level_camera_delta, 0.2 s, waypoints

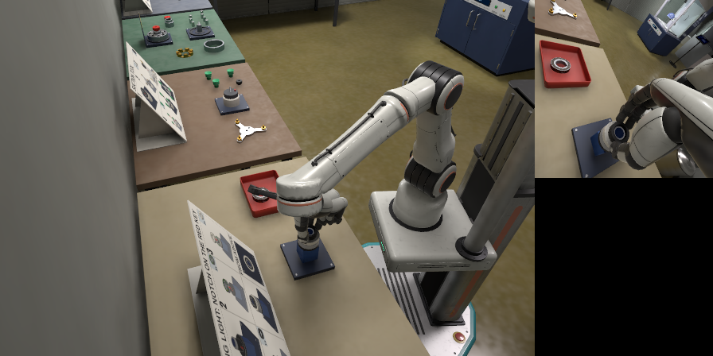R 100 777 653, 0 100 0, 49 0 87, 36, tips 21 38 176, 33 96 177, 8 95 177, -15 60 80, -31 60 72. Base. Camera 904, -1 67 74, 100 2 0

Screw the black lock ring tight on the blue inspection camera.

R499500501500553499485t502522494i499491499m500491497r500500500l501500500 B500500500
